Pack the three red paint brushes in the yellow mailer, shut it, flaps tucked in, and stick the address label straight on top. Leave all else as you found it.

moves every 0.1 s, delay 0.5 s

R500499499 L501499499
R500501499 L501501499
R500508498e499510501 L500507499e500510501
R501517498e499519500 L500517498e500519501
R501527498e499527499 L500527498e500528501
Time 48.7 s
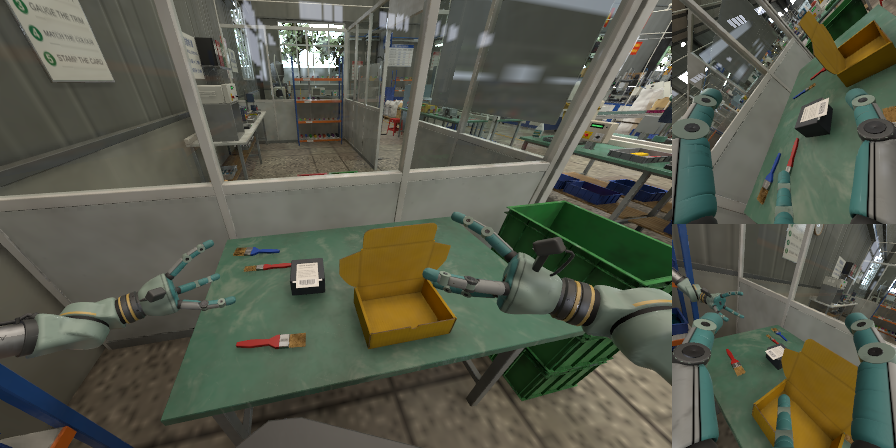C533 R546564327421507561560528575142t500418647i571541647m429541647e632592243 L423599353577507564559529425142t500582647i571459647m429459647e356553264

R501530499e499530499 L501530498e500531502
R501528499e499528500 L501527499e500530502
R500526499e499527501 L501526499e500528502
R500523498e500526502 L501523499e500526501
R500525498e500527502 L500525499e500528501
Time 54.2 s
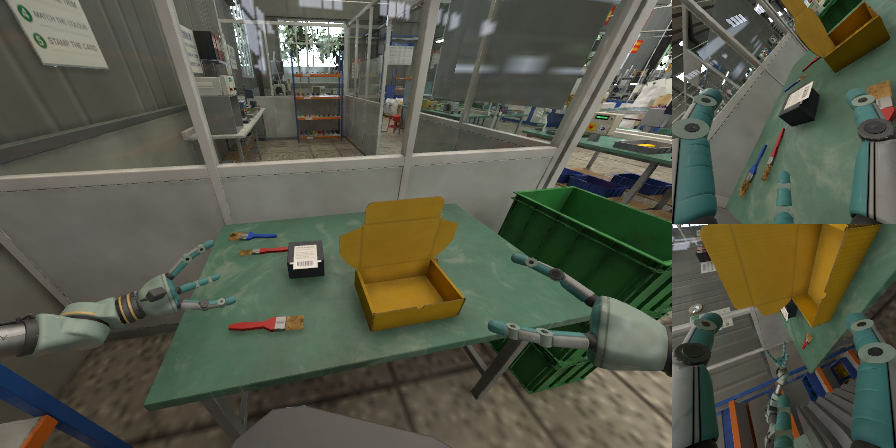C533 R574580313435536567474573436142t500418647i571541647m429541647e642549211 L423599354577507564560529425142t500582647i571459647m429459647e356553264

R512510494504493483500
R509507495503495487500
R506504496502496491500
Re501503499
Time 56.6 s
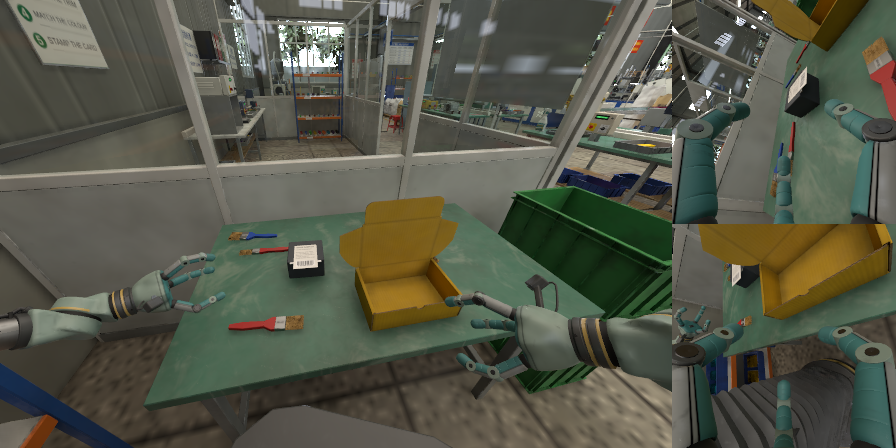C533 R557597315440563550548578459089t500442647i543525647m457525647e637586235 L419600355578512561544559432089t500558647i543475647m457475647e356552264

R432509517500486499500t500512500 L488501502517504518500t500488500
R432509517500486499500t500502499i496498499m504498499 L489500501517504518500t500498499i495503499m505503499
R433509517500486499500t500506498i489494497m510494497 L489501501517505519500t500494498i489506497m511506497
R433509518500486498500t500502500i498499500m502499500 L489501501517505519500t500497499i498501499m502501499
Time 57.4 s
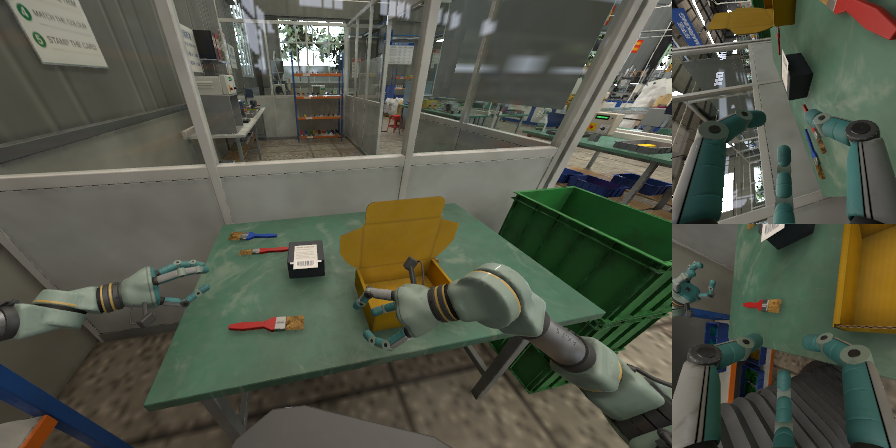C533 R515604326431566529560575474051t500464647i528516647m472516647e611597278 L411602356577521560509590457050t500536647i528484647m472484647e356551263

R433509517500487499500e433493528 L489501501516506518500
R432509517500487499500e431491524 L489501501517506518500
R434508517500487499500e431487521 L489501501517507518500
R438508516501487499500e432485517 L489501501516507519500
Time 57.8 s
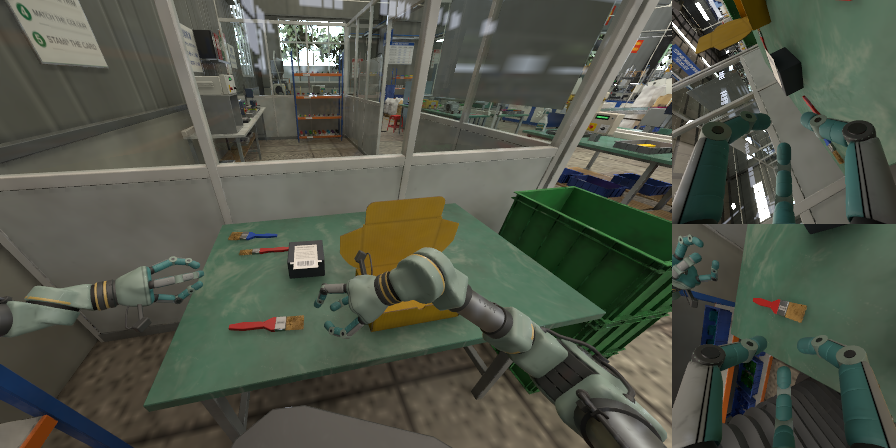C533 R491608332428567516566574485041t500469646i524514646m476514646e593597292 L407603357576526560485596478042t500531646i524486645m476486645e356550262

R447506514501489499500 L489501501516507518500
R461505510501492499500 L489500501516507518500
R475502506 L489501501516508518500
R488500502500498500500 L489501501515509519500
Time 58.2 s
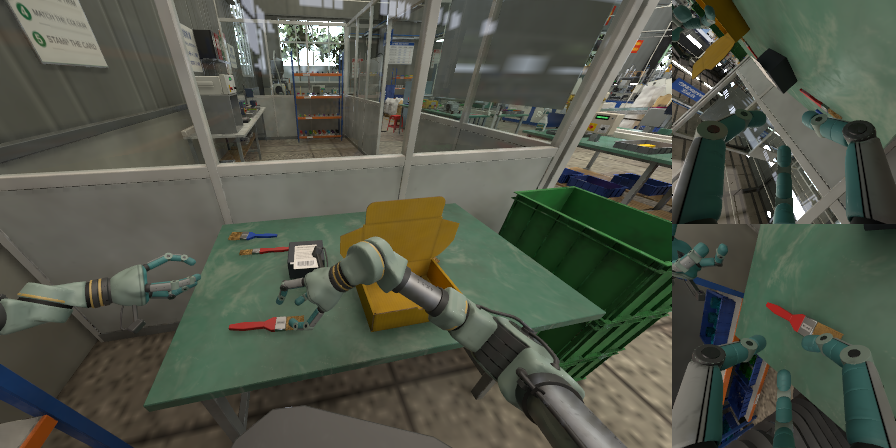C533 R469611338427568505568573495047t500468647i527516646m472516646e572595302 L403604358574530560465593497048t500532647i528484646m472484646e356549262

L489501502515509519500
L489500502515509518500
L491500501513508515500
L494499500509505510500
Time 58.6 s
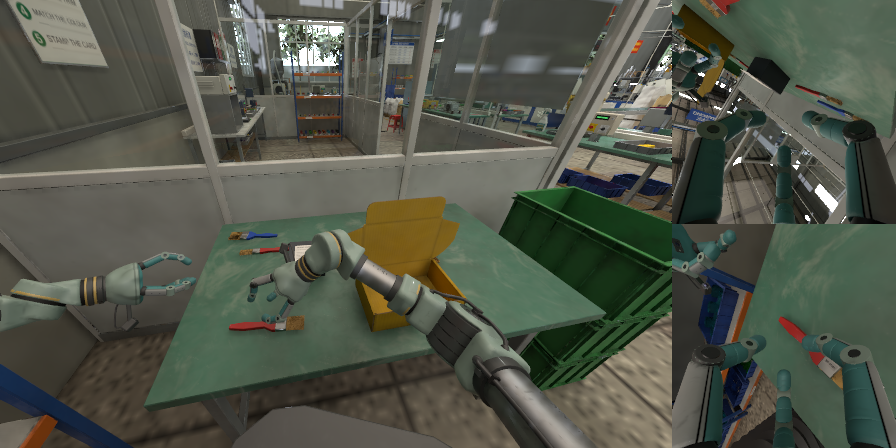C533 R452614343428569496569572503047t500468647i527516646m472516646e553590307 L399605358572534560447583516048t500532647i528484646m472484646e356549261

hold
hold
hold
hold
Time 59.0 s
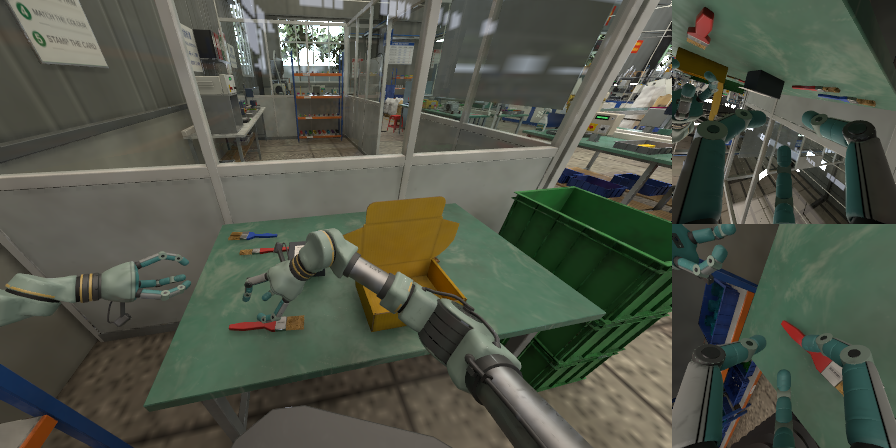C533 R450614343428569495569572504047t500468647i527516646m472516646e549589307 L396606359571538559435569533048t500532647i528484646m472484646e356550262

hold
hold
R502498498 L501497498
R502497498 L502497497
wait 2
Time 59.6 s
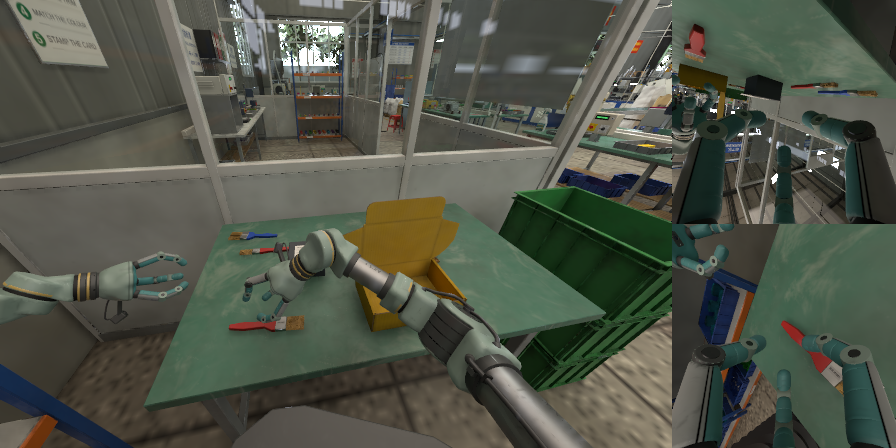C533 R450614343428569495569572504047t500468647i527516646m472516646e549589307 L394606360570540559432560541048t500532647i528484646m472484646e356550262

hold
L497499500505503506500
L493500501509507511500
L490500501513509516500
L489500501514510517500
L489501501515511518500
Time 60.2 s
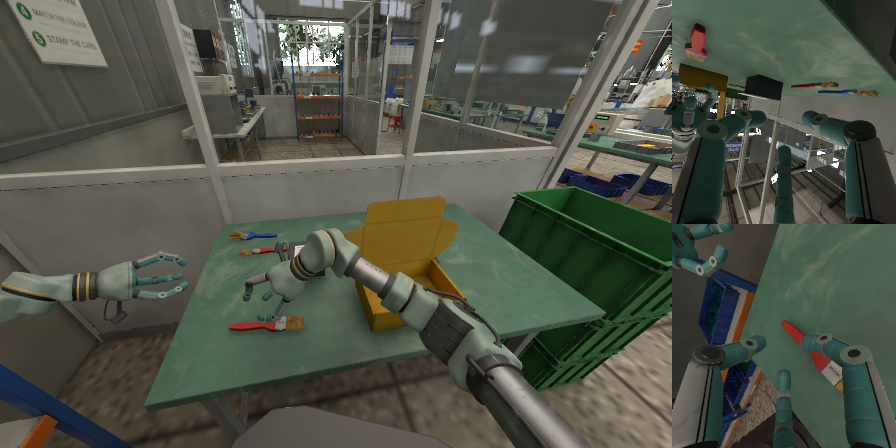C533 R450614343428569495569572504047t500468647i527516646m472516646e550589307 L394606359570540559431560541048t500532647i528484646m472484646e356549261

L488501502515511518500
L489501502515511518500
L489501502515511518500
L489501501514512517500
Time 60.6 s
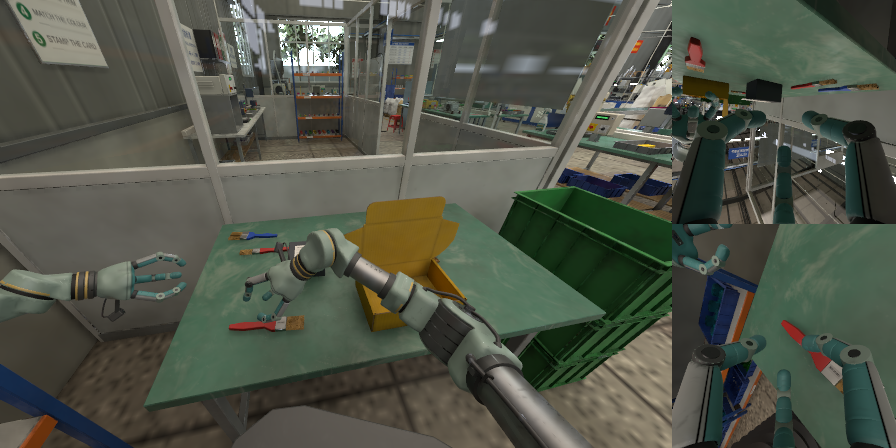C533 R450614343428569495569572504047t500468647i527516646m472516646e550589307 L393606360570541559429553547048t500532647i528484646m472484646e356550262

L489501501514512517500
L488501501514512517500
L489501501514513517500
L489501501514513517500
